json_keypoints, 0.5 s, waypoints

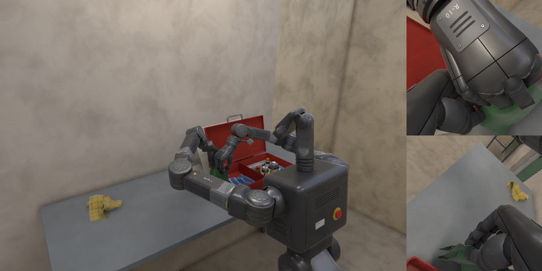R 466 38 142, 0 0 -100, -1 100 0, 1, tips 15 35 125, 21 50 125, 4 52 126, -12 47 122, -28 49 109. L 553 38 141, 0 0 -100, -1 100 0, 0, tips 18 -37 125, 22 -53 126, 4 -50 126, -13 -46 122, -28 -49 109. Base. Camera -504 812 782, 78 -52 -34, -56 -83 -1
{"right": {"points": [465.9, 38.5, 261.6, 466.0, 28.0, 141.6, 465.7, 48.9, 141.6], "thumb": [15.1, 34.9, 124.7], "index": [20.7, 49.7, 125.2], "middle": [4.1, 51.9, 126.0], "ring": [-12.4, 47.4, 122.1], "little": [-28.0, 48.9, 109.4]}, "left": {"points": [553.1, 38.2, 260.7, 553.0, 48.2, 140.7, 553.2, 28.2, 140.7], "thumb": [17.7, -36.9, 124.9], "index": [22.3, -52.7, 126.4], "middle": [3.6, -49.8, 126.2], "ring": [-12.5, -46.4, 121.9], "little": [-28.0, -49.2, 109.0]}, "base": [0.0, 0.0, 0.000]}

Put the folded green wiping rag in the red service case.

{"right": {"points": [466.1, -75.4, 201.4, 465.9, -85.5, 81.4, 465.8, -65.5, 81.4], "thumb": [17.2, 58.9, 115.4], "index": [20.0, 38.8, 120.3], "middle": [4.6, 44.3, 122.2], "ring": [-12.3, 47.6, 121.8], "little": [-27.9, 48.8, 109.4]}, "left": {"points": [554.5, -76.2, 199.9, 554.4, -66.2, 79.9, 554.5, -86.2, 79.9], "thumb": [17.8, -61.5, 115.0], "index": [19.2, -37.3, 120.1], "middle": [4.6, -41.5, 121.9], "ring": [-12.5, -47.2, 121.9], "little": [-27.9, -49.2, 109.0]}, "base": [0.0, 0.2, 0.000]}
